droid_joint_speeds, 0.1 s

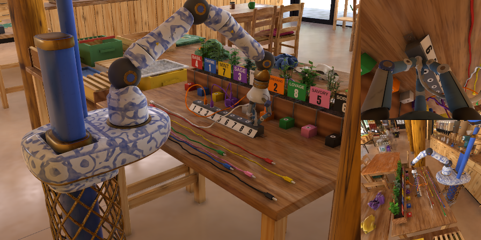R joints 6 51 -18 86 24 53 -161, 551 -128 874, -6 12 -99, -59 79 13, 3, tips 0 -18 143, 4 4 145, -5 1 144. Torso joints 577. Base. Camera -538 -1203 1505, 52 77 -38, 82 -57 -4

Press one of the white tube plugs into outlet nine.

[0.01, -0.01, 0.01, 0.00, -0.01, 0.00, 0.01, 0.72, 0.000, 0.000, 0.000, 0.000, 0.000, 0.000, 0.000, 0.000, 0.000, -0.001, 0.000, 0.000, 0.00]
